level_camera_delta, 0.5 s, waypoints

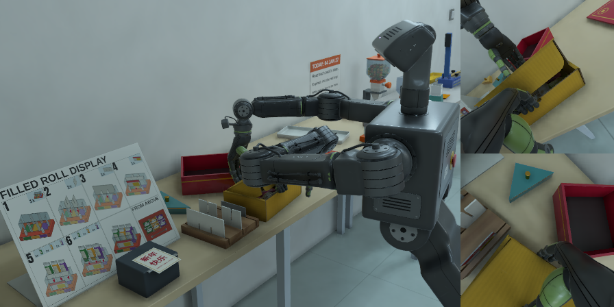R 30 633 1546, 45 79 -42, -68 61 42, 96, tips 15 -8 123, 21 102 125, 4 106 125, -12 107 122, -28 103 103. L 181 659 1459, 0 100 1, 80 0 -60, 70, tips 15 -4 124, 21 -89 126, 4 -89 125, -12 -90 121, -27 -92 108. Base. Camera 740, -2 34 94, 100 5 0

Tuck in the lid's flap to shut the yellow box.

R504509497510499515486t501500500i499489503m500500500r500499500l500501499 L497508510513496517506t500500500i500500500m499488500r500500500l500499500 B500500500
